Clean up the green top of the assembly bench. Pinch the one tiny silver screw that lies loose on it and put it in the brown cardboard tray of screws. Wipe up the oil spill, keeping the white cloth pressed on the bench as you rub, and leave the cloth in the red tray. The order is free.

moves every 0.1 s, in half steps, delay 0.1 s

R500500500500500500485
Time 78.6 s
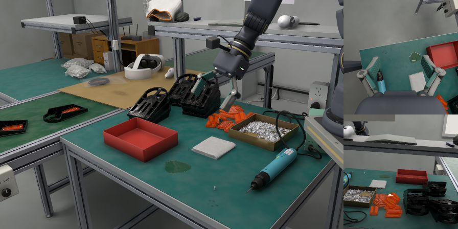C522 R517574445445579472441487580096e573466430

R506512498498504498500
R516532497498512496462
R528552495496522494500
R538566492494528492460
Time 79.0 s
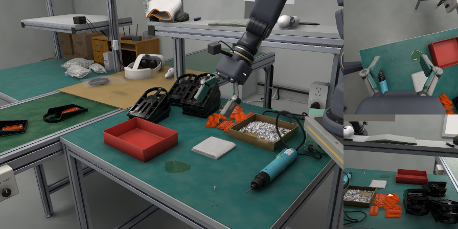C522 R519579444445579475446489583087e573467432

R542576492494530490460
R544582492494530490460
R542582492496528490460
R540580492496526492466
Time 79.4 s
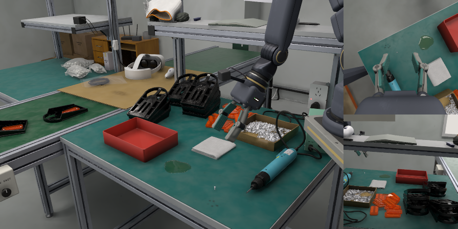C522 R528596443445582483466496594052e574475446

R534568495498520492500
R524552497500512494500
R512530500500506496500
R504512500
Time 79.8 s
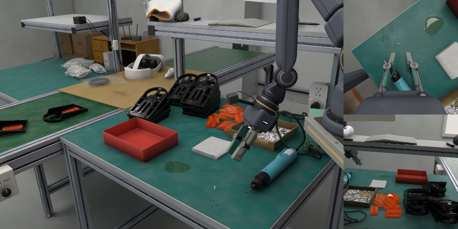C522 R535610441446584488478500598022e569487458

hold
R500500500
hold
hold
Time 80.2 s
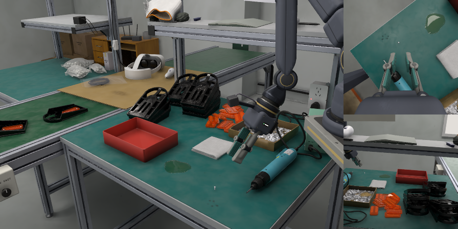C522 R535610441447584488478500598022e568489459

R482512495
R463526487
R453534484
R451536484
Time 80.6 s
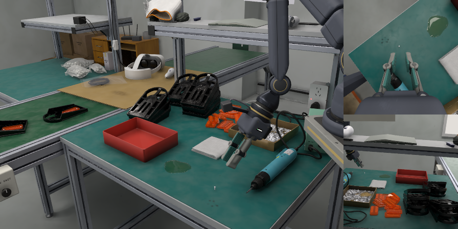C522 R530614440447584488478500598022e563492460

R459530484
R469522487
R482512495
R492504498
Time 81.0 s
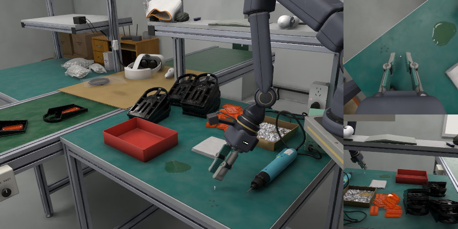C522 R521620437447584488478500598022e552499460

hold
R500500500
hold
hold
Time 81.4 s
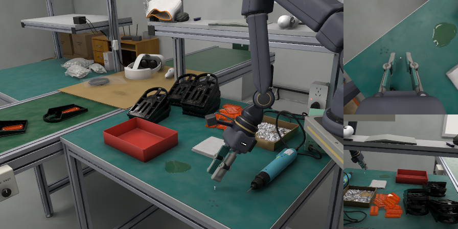C522 R521620437447584488478500598022e550500460

R500510500
R500520500
R500524498
R498522498
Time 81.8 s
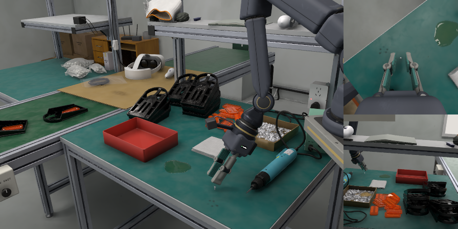C522 R521623436447584488478500598022e549502461

R498522498
R498524500
R498522500
R500520498
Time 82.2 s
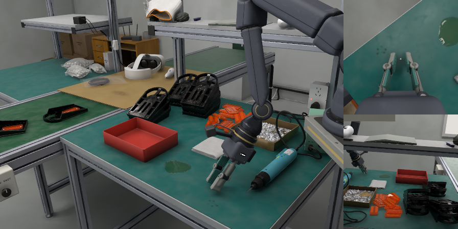C522 R520628436447584488478500598022e547508462

R500512500
R500510500500500500490
R500510500500500500490
R500510500500500498490
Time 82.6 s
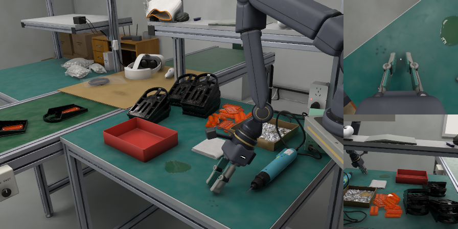C522 R520629436446583488478500598023e546510463

hold
hold
hold
R500512500500502498490
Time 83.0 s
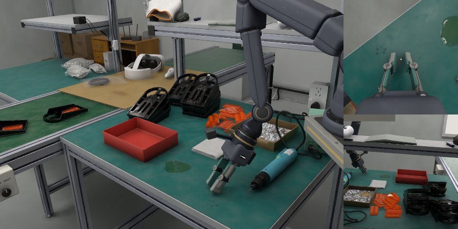C522 R520629436447584488478500598017e546510463

R500510500500502500493
R500510500500500500494
hold
hold
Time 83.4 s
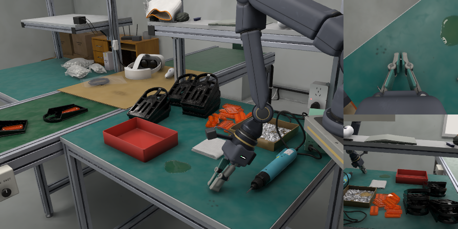C522 R520629436446583488478500598005e546510463

hold
hold
hold
hold
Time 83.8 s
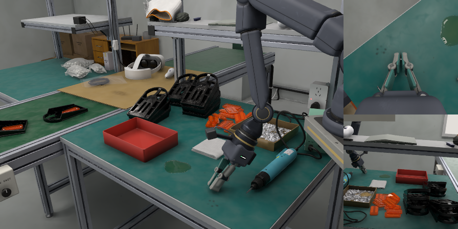C522 R520629436446583488478500598005e546510463

hold
hold
hold
hold
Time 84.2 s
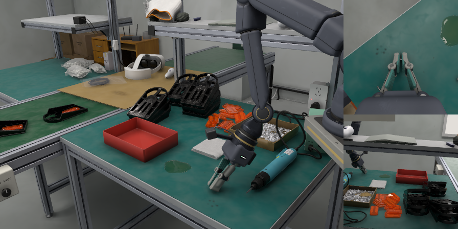C522 R520629436446583488478500598005e546510463

hold
hold
hold
hold
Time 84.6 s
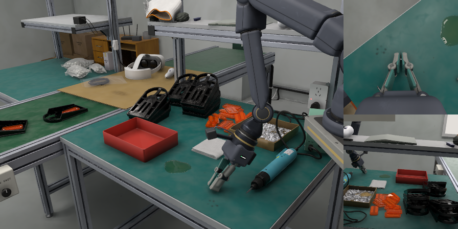C522 R520629436446583488478500598005e546510463

hold
hold
hold
hold
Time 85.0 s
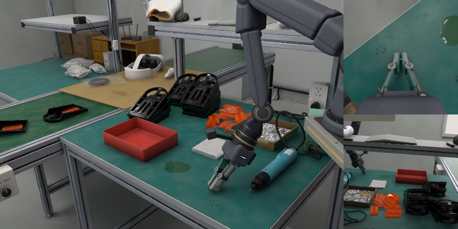C522 R520629436446583488478500598005e546510463

hold
hold
hold
hold
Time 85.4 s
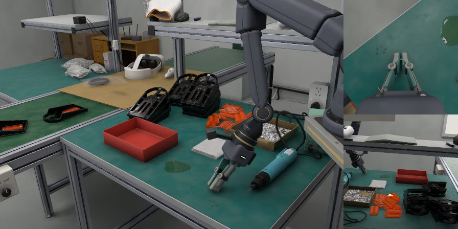C522 R520629436446583488478500598005e546510463

hold
hold
hold
hold
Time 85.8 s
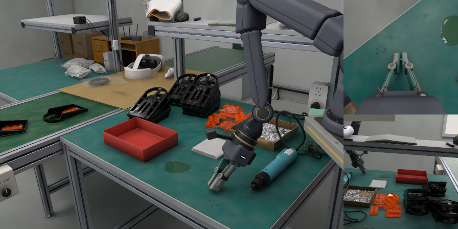C522 R520629436446583488478500598005e546510463

hold
hold
hold
hold
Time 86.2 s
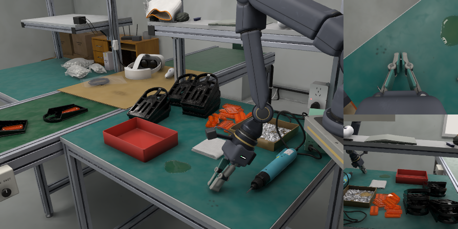C522 R520629436446583488478500598004e546510463

hold
hold
hold
hold
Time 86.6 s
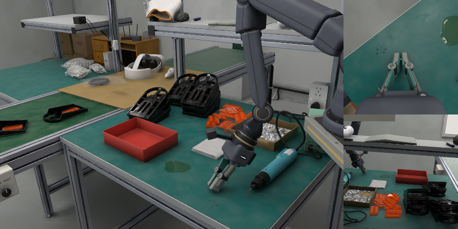C522 R520629436446583488478500598004e546510463

hold
hold
hold
hold
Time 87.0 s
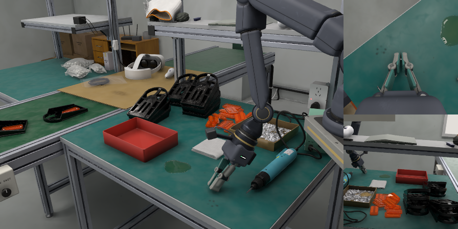C522 R520629436446583488478500598004e546510463

hold
hold
hold
hold
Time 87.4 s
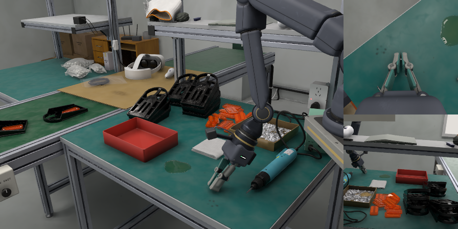C522 R520629436446583488478500598004e546510463

hold
R502502510500510498500
R509494522500522498500
R513482527500530500500
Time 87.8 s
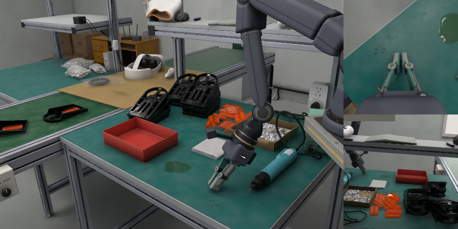C522 R521629437446584491483500599004e546510463

R517472531500534500500
R517470535500538500500
R517472535500538500500
R517472533500536500500
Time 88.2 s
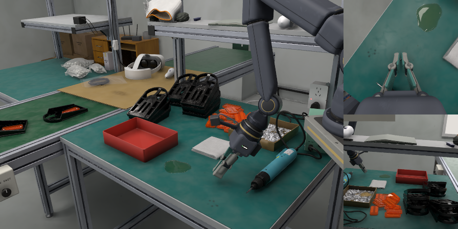C522 R525623444446584505510500599004e550505462

R517474535502536500500
R520476539502538500500
R522478541500538500500e501474482
R522480545500538500500e485474473
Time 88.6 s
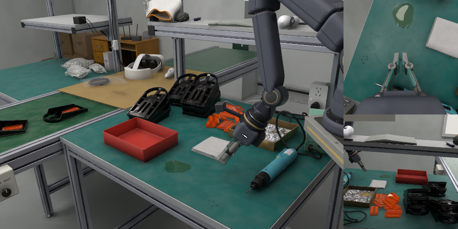C522 R529618453449584520538500593004e553499461

R524484547500536500500e479476471
R526488549500536500500e483482475
R528490555500538500500e479486475
R530494559502538498500e475492475
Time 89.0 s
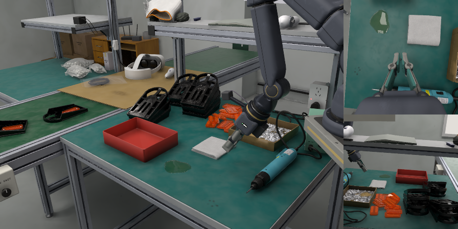C522 R534614463457584533562501579004e550494455

R531496563502536498500e473498477
R533498563500536500500e471502481
R535500565500538500500e471506483
R535500565502538500500e471510485
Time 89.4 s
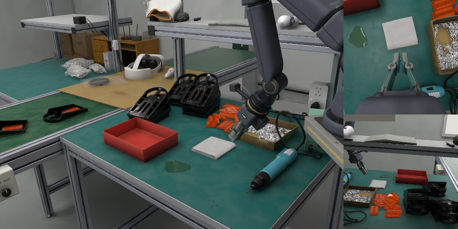C522 R541614477468584544581501558004e545493451

R535500565502538498500e473512487
R535500565500538498500e478512491
R535500565500536500500e482514495
R535500563500536500500e484516499
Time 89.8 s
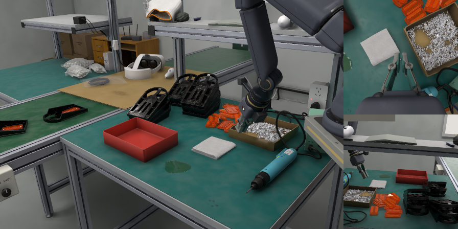C522 R549614492482584551594501533004e540495449

R533502563500538498500e488516502
R535504565502538498500e490520508
R535510563502536500500e491528514
R530530553500530500500e487546521
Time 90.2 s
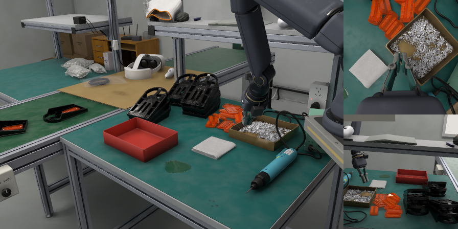C522 R556614506497584554600500506004e538498450

R524550541500520498500e483562525
R513554523500510498500e479564519
R506546510e476556509
R502528502
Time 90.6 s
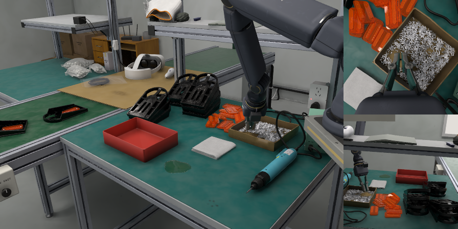C522 R561624514504584554600500492004e535510455

R500510500
hold
hold
R500500500500500500514
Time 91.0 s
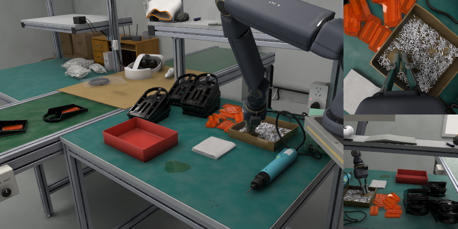C522 R561627514504584554600500493004e534514455

hold
hold
hold
hold
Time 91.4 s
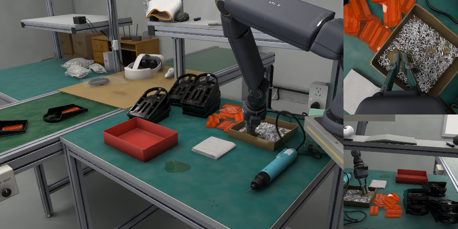C522 R561627514504584554600500493006e534514455

hold
hold
hold
hold
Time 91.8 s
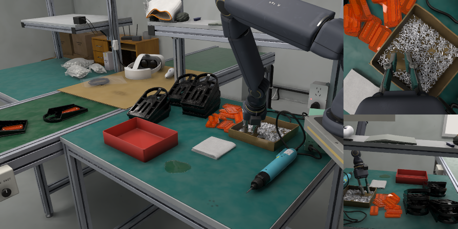C522 R561627514504584554600500493020e534514455

hold
R496474496500494500500e496482488
R492448494500486500511e493462474
R481440485500478500500e489458464
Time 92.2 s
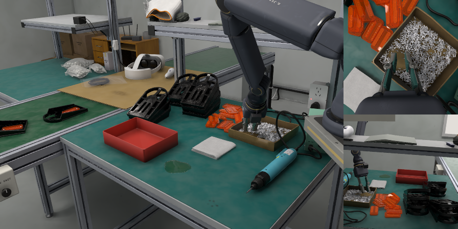C522 R560623513502584554600500496020e533513454

R471446475500470500521e491460464
R463464470500466500500e491470470
R457484466500466500530
R452498462500464500500
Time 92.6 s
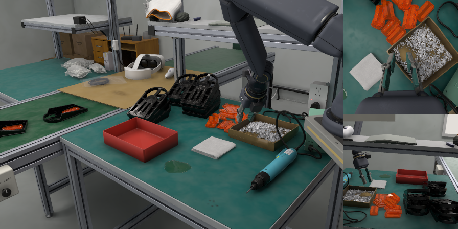C522 R554613508490584554598500518032e531504446

R452504460500464500524
R450508460500466500500
R448512456500466500511e494498492
R446518454500466500500e500498498
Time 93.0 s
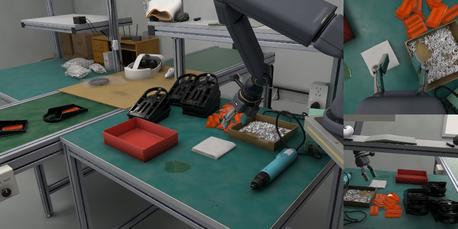C522 R543614499477584549590499543061e527504441

R446522456498468502500e500500502
R454522462498474502500e502502506
R467518471500482500500e506500508
R483510483500490500500
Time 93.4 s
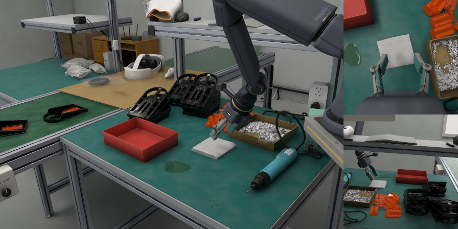C522 R532618490466584543579500562065e527504441

hold
hold
hold
R496526498
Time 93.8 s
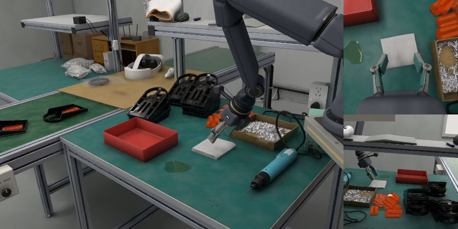C522 R531619488465584542577500564065e527504442

R492550496
R494550496
R498536498
R500520500
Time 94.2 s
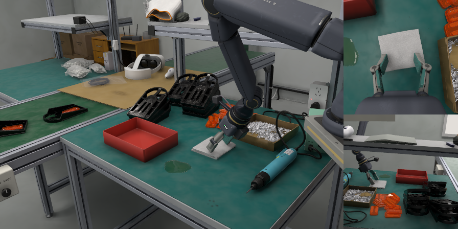C522 R530628488465584542577500564065e524512444

hold
R500506500500500500490
R500506500500500500490
R500506500500500498490
